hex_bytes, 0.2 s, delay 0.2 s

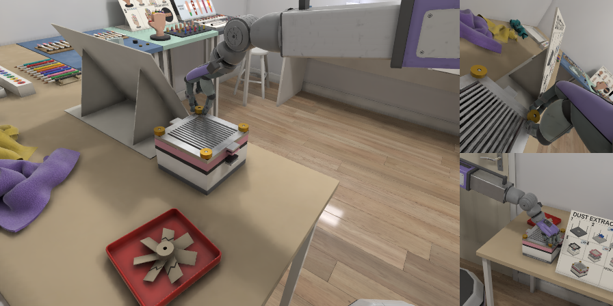R -65 340 674, 0 100 0, -83 0 56, 18, tips 15 30 121, 24 62 123, 7 63 123, -9 31 75, -17 31 66. Base. Camera 1216, 3 58 81, 100 -5 0

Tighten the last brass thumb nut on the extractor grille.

8048057FD7FA801CE9FA97FF8377E87FC7DA7F38067E07F18027F67DB7FE7F87DE800800800
